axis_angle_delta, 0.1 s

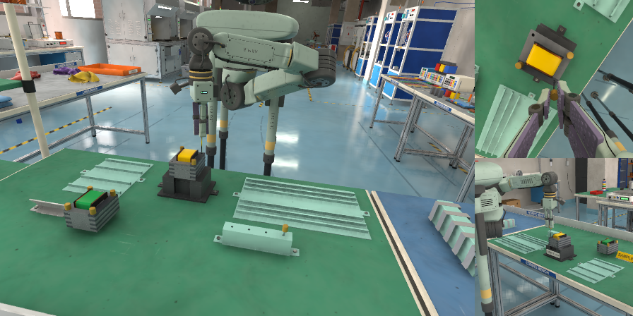R 560 -48 185, 0 2 -100, -88 -47 -1, 10. Base. Camera 1325 186 466, -90 -14 -42, -18 98 6

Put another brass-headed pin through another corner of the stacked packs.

position: 0.0 0.0 -0.6; gripper: 0.8
base: 0.0 0.0 0.0
